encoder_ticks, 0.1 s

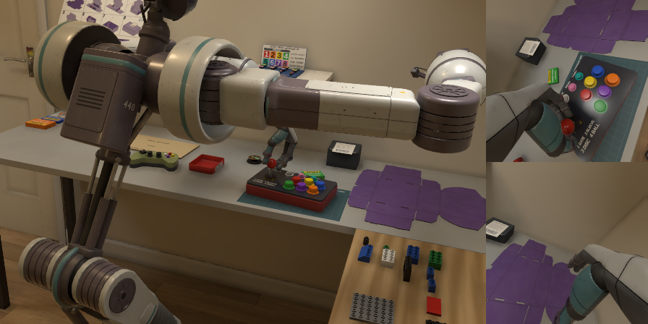R joints 122 84 -90 95 77 -60 23, 714 -635 282, 0 1 -100, 99 -16 0, 119, tips 21 -14 152, 30 130 154, 6 130 155. L joints 114 15 -99 102 74 -82 64, 603 -128 106, -39 26 -89, -83 32 46, 42, tips 21 -27 153, 34 -88 155, 9 -89 154. Torso joints 439. Base. Camera -881 -785 729, 83 43 -36, 48 -88 5
3437,3004,1023,3124,2930,1364,2311,119,21,-14,152,30,130,154,6,130,155,3344,2224,925,3205,2886,1119,2782,42,21,-27,153,34,-88,155,9,-89,154,439,0,0,2048

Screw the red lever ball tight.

3436,3004,1022,3124,2929,1365,2311,119,21,-14,152,30,130,154,6,130,155,3329,2225,938,3207,2891,1042,3120,42,21,-27,153,34,-88,155,9,-89,154,440,0,0,2048
